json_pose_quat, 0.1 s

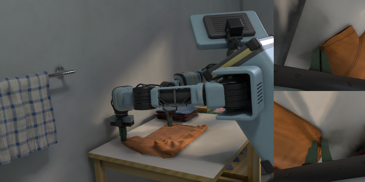R 563 -155 764, -1 0 -100, 71 -71 0, 11. L 661 151 764, 0 0 -100, -97 -24 0, 2. Base. Camera -269 1327 1280, 57 -80 -18, -82 -56 -7
{"right": {"position": [0.563, -0.155, 0.764], "rotation": [0.000, 0.924, 0.381, -0.004], "gripper": 0.011}, "left": {"position": [0.661, 0.151, 0.764], "rotation": [0.000, -0.787, 0.618, 0.000], "gripper": 0.002}, "base": [0.000, 0.000, 0.000]}

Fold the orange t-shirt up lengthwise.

{"right": {"position": [0.561, -0.153, 0.760], "rotation": [-0.003, 0.925, 0.380, -0.006], "gripper": 0.008}, "left": {"position": [0.661, 0.151, 0.760], "rotation": [-0.001, -0.786, 0.618, 0.001], "gripper": 0.004}}
